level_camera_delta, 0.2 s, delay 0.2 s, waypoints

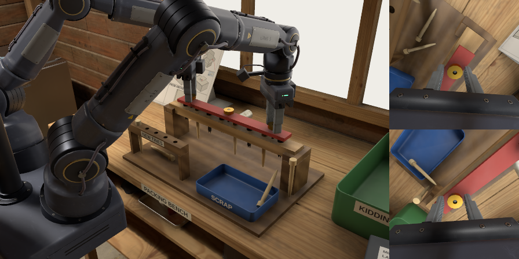R 188 473 872, 0 100 0, -18 0 98, 40. L -30 473 1078, 0 100 0, 28 0 96, 40. Base. Camera 1492, -2 48 88, 100 4 0

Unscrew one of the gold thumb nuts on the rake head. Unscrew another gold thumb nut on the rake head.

R500501501500593500500 L500500501500593499500 B500500500
